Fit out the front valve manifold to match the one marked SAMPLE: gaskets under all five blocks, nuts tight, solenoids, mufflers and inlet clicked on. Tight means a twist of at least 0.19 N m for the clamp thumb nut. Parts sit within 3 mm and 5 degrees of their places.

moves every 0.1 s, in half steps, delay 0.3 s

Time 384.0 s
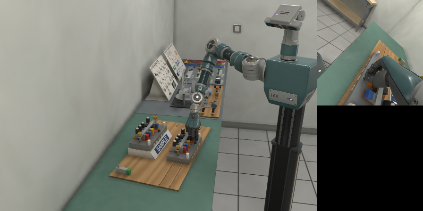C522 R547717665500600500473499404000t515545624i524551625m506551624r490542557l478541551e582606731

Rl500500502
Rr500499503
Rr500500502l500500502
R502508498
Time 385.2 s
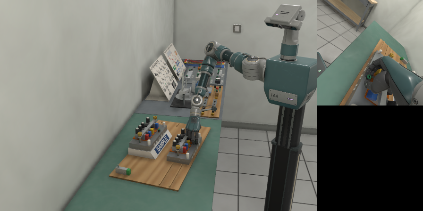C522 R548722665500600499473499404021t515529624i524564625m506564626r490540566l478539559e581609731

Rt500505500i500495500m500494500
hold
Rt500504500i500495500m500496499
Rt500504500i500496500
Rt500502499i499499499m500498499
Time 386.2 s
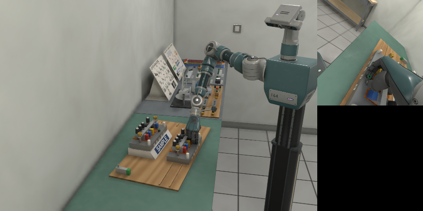C522 R548722665500600499473499404008t515535624i524558625m506558625r490540566l478539559e580610731

R500492496i499495499r500500497l501501498
R500492498t501512496m500492496r500500497l500500498
Rt501514495i499494498m500491496l500500498
Rt500516494i499493497m500490495r500501498l500500498
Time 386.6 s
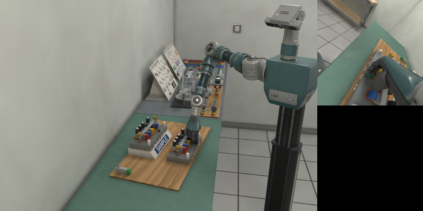C522 R548722665500600499473499404006t516537624i523557624m506557625r490540561l479539555e580609731

Rr500501498
Rl500501499
Ri498494498r500501499
R502496496
R502500496t500512496i499496498m499493496
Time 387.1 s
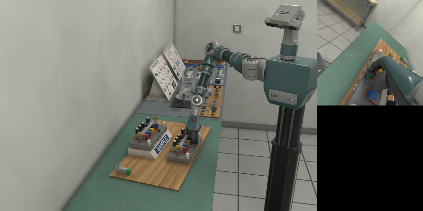C522 R547722665500600499473499404005t516536624i524556624m507557625r490541557l479540552e581609731

Rt500504499i500498499m500498499
Rt500499500i501501500m500501501r500499500
Ri500502501m500502501
Rt500499500i500503500m500503500
Rt500498500i500503500m500503500
Rt500495500i500505500m500507500r500500502l500499501
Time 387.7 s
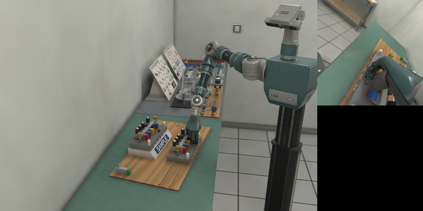C522 R547722665499600499473499404008t516534624i524557624m506557626r490541557l479541552e580609731

Rt500495500i500505501r500500504l500499504
Rt500497500r500499504l500499503
Ri500502500r500500505l501499505
R502494498r500500504
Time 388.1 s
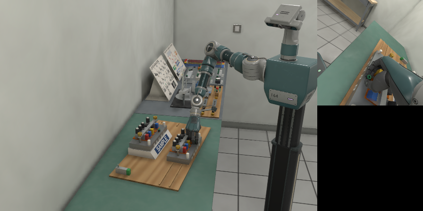C522 R548722665500600499473499404016t516531624i524561625m506563626r491540558l478540552e580609731

R502474498i500501500r499501503l500500503
R500450498r500500502
R500428500500502500500t499500500r500500502l500500501e531450507
R502416500t499497500i500503500m500502499e540444506
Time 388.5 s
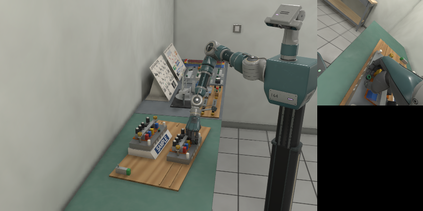C522 R548721665500600499473499404021t516529624i524564625m506565626r491540563l479539557e580609731

R506418503500502500500t500491500i500509500m500508499e544446505
R508426505500504500500t500490500i500510500m500509500l500500501e548452505
R511434511500508500500e556458506
R516440518500512498500e562462505
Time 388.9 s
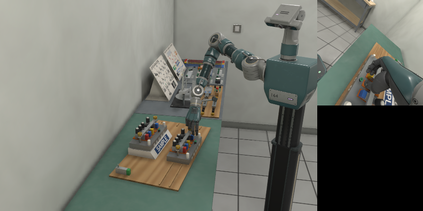C522 R548705666500600499473499404024t515527624i524566625m506566625r490540566l479539559e586598732

R523448525500516498500m500501500
R529454531500520500500
R534462538500524500500
R536470540498526500500e583474495
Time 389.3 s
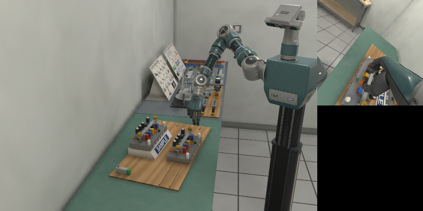C522 R551691669500600500466500406041t515519624i524575625m506574625r490540566l478539560e597587732

R527480527498518500500e542464484
R514488516498510500500e493450475
R509492509500508500500e469444469
R507494511500508500500e467446468
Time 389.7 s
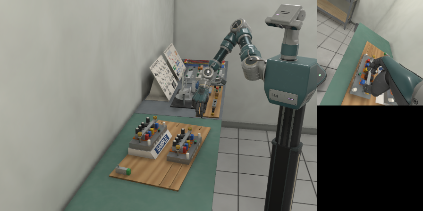C522 R558683678500600499450499413042t515518624i524575625m506575625r490540566l478539560e615579731

R511494511500508500500e465452466
R511492511500508502500e464454464
R511490513502510502500e458454459
R512490517502512502500e455456455
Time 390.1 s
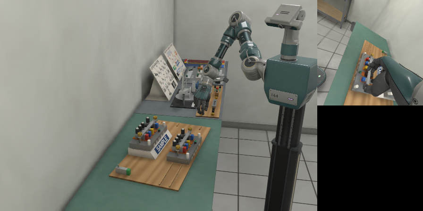C522 R560682681500600499445499416042t515518624i524575625m506575625r490540566l478539560e612567725

R511492513500510502500e462468464
R504496504
R500498500
hold
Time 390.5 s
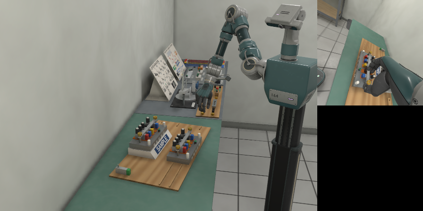C522 R563680685500600500439500421042t515518624i524575625m506575625r490540566l478539560e604557716

hold
hold
hold
hold
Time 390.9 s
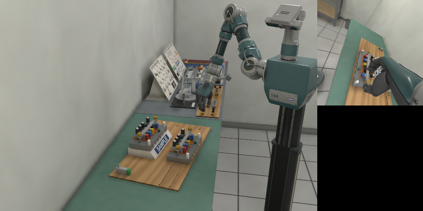C522 R563680685500600499438499421042t515518624i524575625m506575625r490540566l478539560e602555714

hold
hold
hold
hold
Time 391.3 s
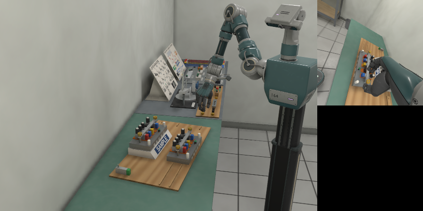C522 R563680685500600499438499421042t515518624i524575625m506575625r490540566l478539560e602555714

hold
hold
hold
hold
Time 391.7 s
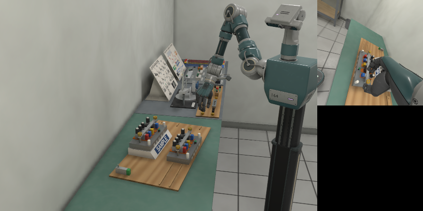C522 R563680685500600499438499421042t515518624i524575625m506575625r490540566l478539560e602555714

done
